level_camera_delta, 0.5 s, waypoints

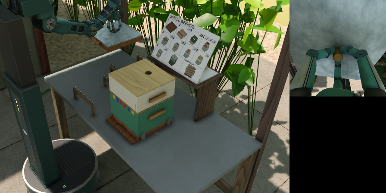R -209 1061 2167, 0 100 0, 31 0 -95, 17, tips 0 -16 151, 14 8 151, -15 9 151. Base. Camera 1360, 1 61 80, 100 -1 0

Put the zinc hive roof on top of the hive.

R500498500500500500508t500530479i465479469m537479468 B421500501
